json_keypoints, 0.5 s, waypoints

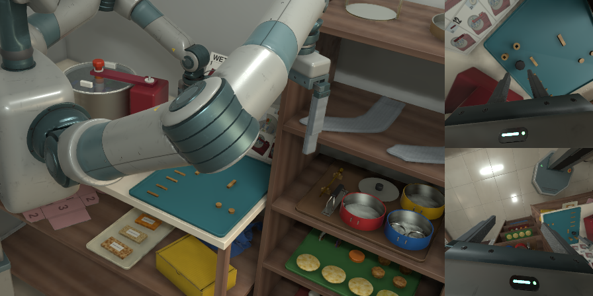R 401 -451 495, 0 0 -100, 0 100 0, 128. L 605 145 117, -1 0 -100, -17 -99 0, 48. Base. Camera -260 -1080 1012, 54 66 -53, 80 -60 7
{"right": {"points": [401.0, -451.6, 615.3, 400.7, -525.5, 495.2, 400.8, -377.5, 495.4]}, "left": {"points": [605.3, 144.5, 237.1, 598.9, 111.5, 117.0, 610.4, 178.5, 117.2]}, "base": [0.0, 0.0, 0.000]}

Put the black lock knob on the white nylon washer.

{"right": {"points": [400.9, -451.9, 615.3, 400.6, -525.7, 495.2, 400.7, -377.7, 495.4]}, "left": {"points": [610.8, 136.5, 189.7, 609.8, 102.4, 69.8, 611.1, 170.3, 69.7]}}
